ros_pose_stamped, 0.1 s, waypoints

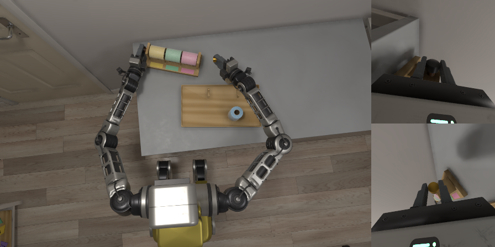R 681 -196 903, 76 52 -38, -41 -7 -91, 27. L 767 170 867, 96 -24 -17, 17 -3 98, 33. Base. Camera 210 -36 1905, 16 0 -99, -3 -100 -1
right_pose: {position: {x: 0.6810, y: -0.1964, z: 0.9033}, orientation: {x: -0.698, y: 0.452, z: -0.217, w: 0.511}}
right_gripper: {position: 0.0272}
left_pose: {position: {x: 0.7668, y: 0.1700, z: 0.8672}, orientation: {x: 0.600, y: 0.476, z: 0.393, w: 0.509}}
left_gripper: {position: 0.0330}
base: {forward: 0.0000, left: 0.0000, turn_left: 0.000}

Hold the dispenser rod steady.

right_pose: {position: {x: 0.6882, y: -0.1872, z: 0.8807}, orientation: {x: -0.670, y: 0.491, z: -0.203, w: 0.519}}
right_gripper: {position: 0.0213}
left_pose: {position: {x: 0.7663, y: 0.1675, z: 0.8684}, orientation: {x: 0.602, y: 0.473, z: 0.397, w: 0.506}}
left_gripper: {position: 0.0000}
